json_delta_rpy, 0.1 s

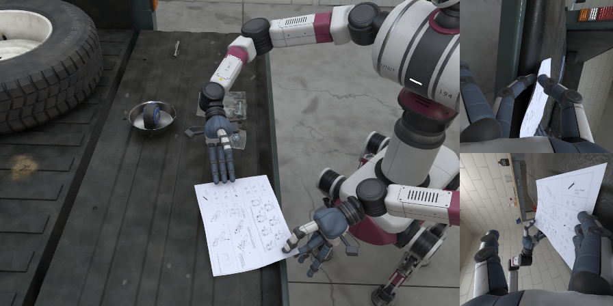R 704 -239 82, 52 82 -26, -13 -22 -97, 126, tips 0 -76 145, 23 74 147, 0 74 147, -23 74 147. L 749 36 26, 86 -31 -40, 35 -22 91, 0, tips 0 11 145, 23 -102 129, 0 -6 147, -23 -102 129. Camera 1270 353 882, -51 -53 -68, -73 69 2

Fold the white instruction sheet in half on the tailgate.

{"left": {"thumb": {"thumb_x": 0.0, "thumb_y": -1.3, "thumb_z": 0.2}, "middle": {"middle_x": 0.0, "middle_y": 1.6, "middle_z": -0.3}}}
